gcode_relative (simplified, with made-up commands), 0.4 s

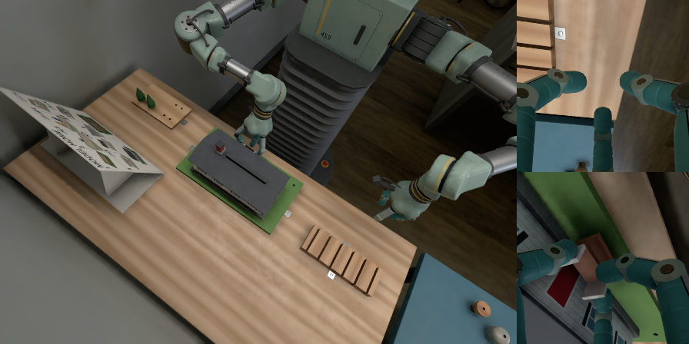R 431 -72 54, 24 0 -97, -48 87 -12, 32, tips 0 -33 145, 2 1 134, -31 19 146. L 443 387 179, 0 -1 -100, -80 -61 0, 35, tips 0 26 146, 22 -13 146, -22 -13 146. Base. Camera 880 150 859, -42 -16 -89, -56 82 11

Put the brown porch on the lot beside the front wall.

T1 G91 G1 X-0.9 Y-0.5 Z-8.9 A0.0 B0.0 C0.0 S17.1
T1 M100 (thumb) 0.0 -1.7 2.0
T1 M100 (index) 1.5 1.4 1.4
T1 M100 (middle) -0.9 1.2 1.0
T2 G91 G1 X0.0 Y0.0 Z0.0 A0.0 B0.0 C0.0 S35.6
